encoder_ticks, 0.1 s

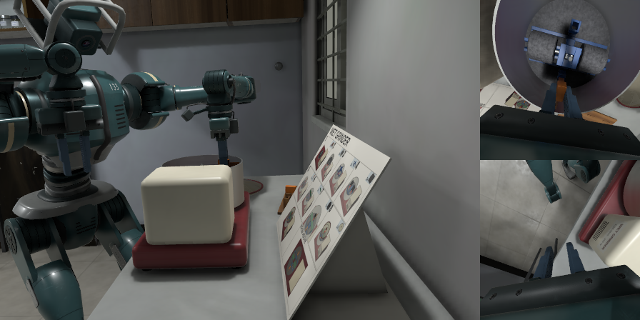R joints 115 53 -95 129 -69 92 -90, 325 -179 229, -1 1 -100, 26 97 1, 26. L joints 95 50 -86 118 94 -95 104, 399 182 174, 3 1 -100, -59 81 -1, 15. Torso joints 320. Base. Camera 1026 -546 379, -61 77 -20, 79 61 -5
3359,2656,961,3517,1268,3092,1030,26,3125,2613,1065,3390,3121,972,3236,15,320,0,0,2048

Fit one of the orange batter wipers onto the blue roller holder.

3359,2656,961,3517,1268,3092,1030,26,3118,2615,1060,3392,3111,977,3232,0,320,0,0,2048
